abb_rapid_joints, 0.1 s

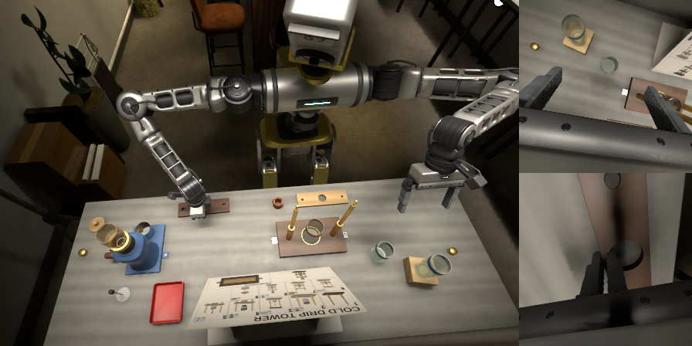R joints 66 92 -112 120 -117 52 -53, 239 -402 774, 0 0 -100, -100 -1 0, 7. L joints 118 66 -101 130 -95 83 -116, 408 239 1078, 42 0 -91, 0 -100 0, 110. Torso joints 426. Base. Camera 641 -206 1705, -51 3 -86, 10 100 -2
T_ROB_R: MoveAbsJ [66.4,92.0,-112.0,120.3,-116.5,51.7,-53.1], vmax, fine, tool0;
T_ROB_R: g_MoveTo 6.8;
T_ROB_L: MoveAbsJ [117.9,66.2,-101.2,130.1,-94.8,82.8,-116.1], vmax, fine, tool0;
T_ROB_L: g_MoveTo 110.0;
Set_torso [426.1];
Set_base [0.0,0.0,0.0];

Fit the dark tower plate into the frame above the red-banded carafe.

T_ROB_R: MoveAbsJ [67.7,94.4,-109.7,123.1,-114.8,55.1,-54.2], vmax, fine, tool0;
T_ROB_R: g_MoveTo 0.0;
T_ROB_L: MoveAbsJ [117.9,66.3,-101.2,130.1,-94.8,82.8,-116.2], vmax, fine, tool0;
Set_base [-0.1,0.0,0.0];
